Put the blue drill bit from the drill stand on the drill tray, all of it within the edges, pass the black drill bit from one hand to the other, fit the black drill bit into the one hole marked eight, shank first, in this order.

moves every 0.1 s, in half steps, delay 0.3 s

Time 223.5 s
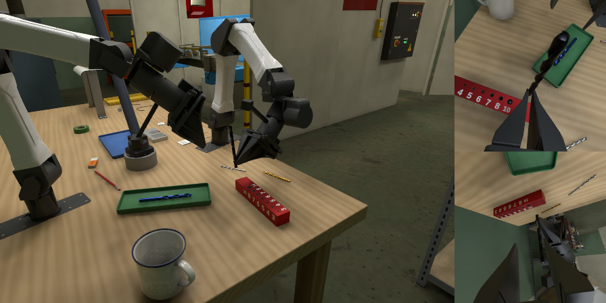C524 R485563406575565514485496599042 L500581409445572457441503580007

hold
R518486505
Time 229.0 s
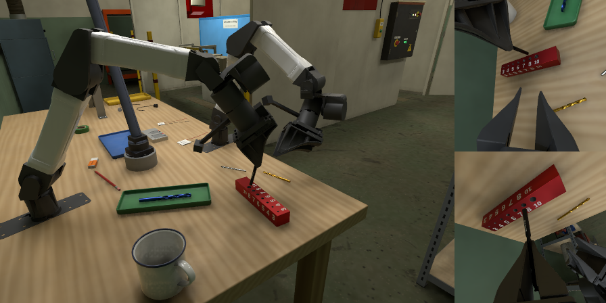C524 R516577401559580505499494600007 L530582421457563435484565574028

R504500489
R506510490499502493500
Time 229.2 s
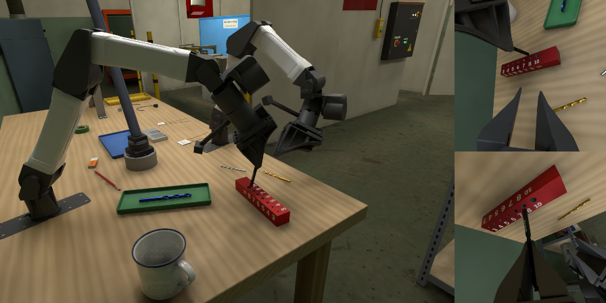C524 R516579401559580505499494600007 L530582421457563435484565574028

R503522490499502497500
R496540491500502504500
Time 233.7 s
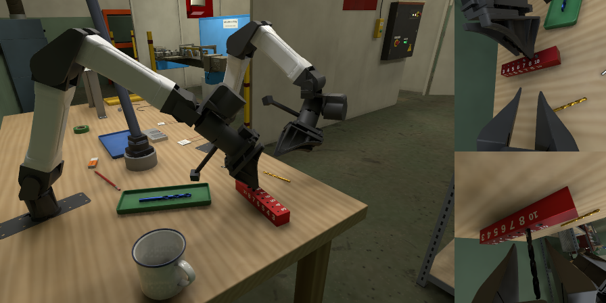C524 R513589400574567506498493600045 L530582420458563435484565574028

R407438493
R412432494499498502500
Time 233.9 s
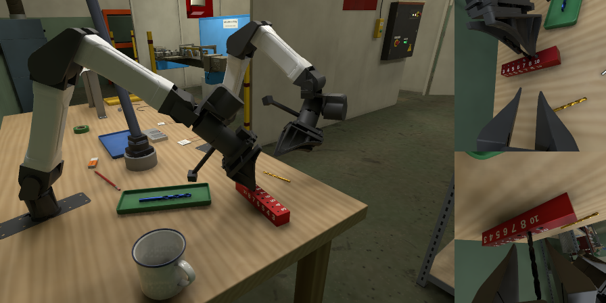C524 R510589400574567506498493600045 L530582420458563435484565574028

R422434495499498502500
R440438496498498499500
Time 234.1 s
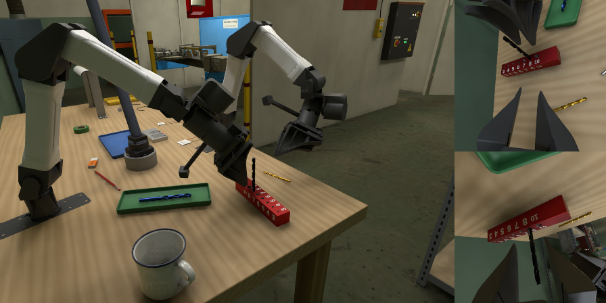C524 R505584400574567506498493600045 L530582420458563435484565574028

R458452497498498499500
hold
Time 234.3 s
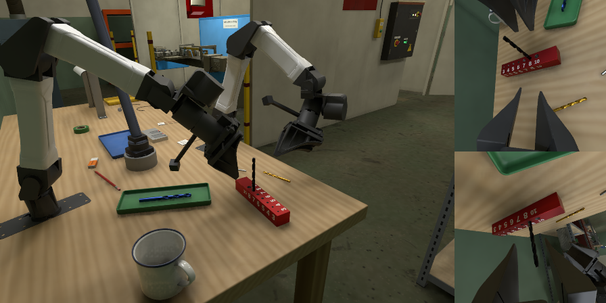C524 R500579400575566506498493600045 L530582420458563435484565574028

R476494498
hold
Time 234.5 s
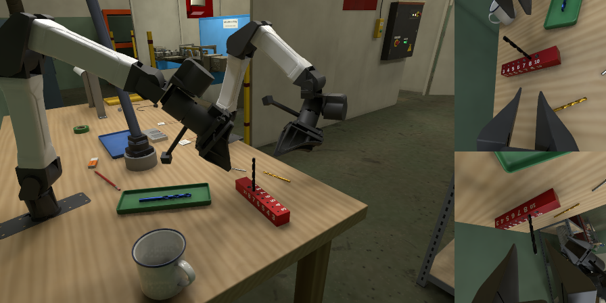C524 R497573399576565506498493600045 L530582420458563435484565574028

hold
hold
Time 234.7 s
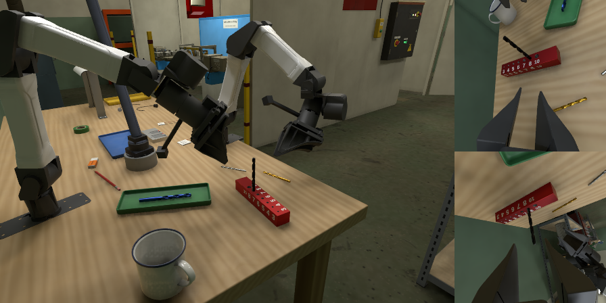C524 R496570399577564506498493600045 L530582420458563435484565574028

R488500498499498502500
hold
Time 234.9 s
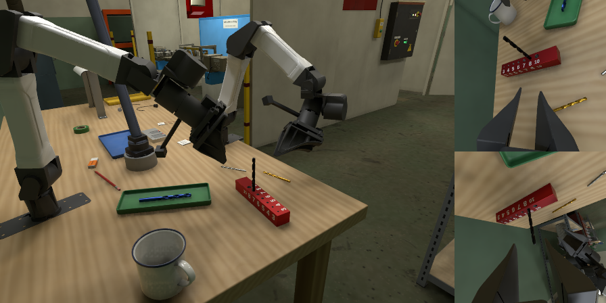C524 R495571399576565506498493600045 L530582420458563435484565574028

hold
hold
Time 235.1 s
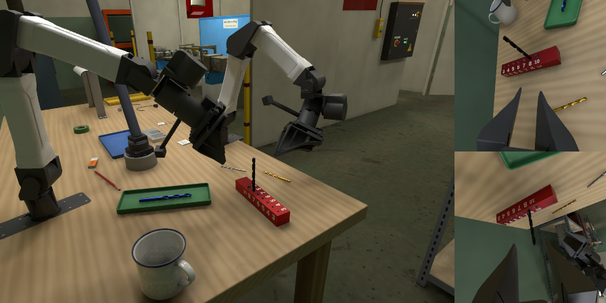C524 R495571399576565506498493600045 L530582420458563435484565574028

hold
hold
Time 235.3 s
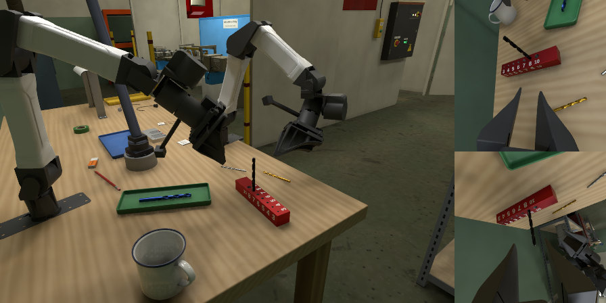C524 R495571399576565506498493600045 L530582420458563435484565574028

hold
hold
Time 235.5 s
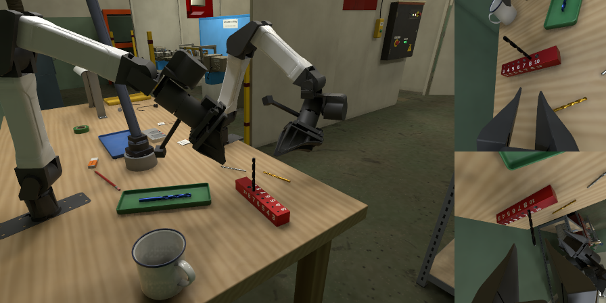C524 R495571399576565506498493600045 L530582420458563435484565574028

hold
hold
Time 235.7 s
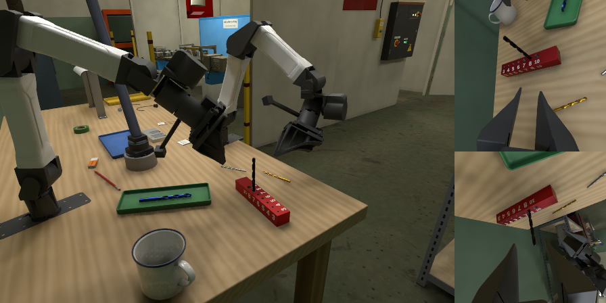C524 R495571399576565506498493600045 L530582420458563435484565574028

done
